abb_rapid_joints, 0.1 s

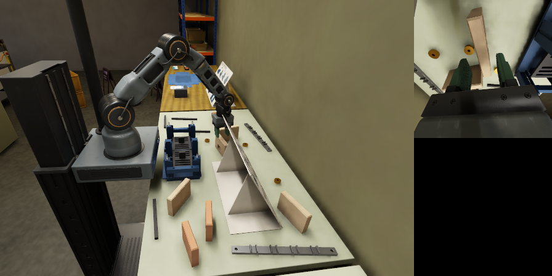R joints -24 43 98 0 40 100, 498 197 123, -1 0 -100, -97 -23 1, 46. Torso joints 579. Base. Camera 314 -783 682, 9 86 -51, 100 -10 2
MoveAbsJ [-24.1,42.8,97.7,0.5,39.7,100.3], vmax, fine, tool0;
g_MoveTo 45.9;
Set_torso [578.8];
Set_base [0.0,0.0,0.0];

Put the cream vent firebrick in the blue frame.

MoveAbsJ [-24.1,43.4,97.6,0.5,39.1,100.1], vmax, fine, tool0;
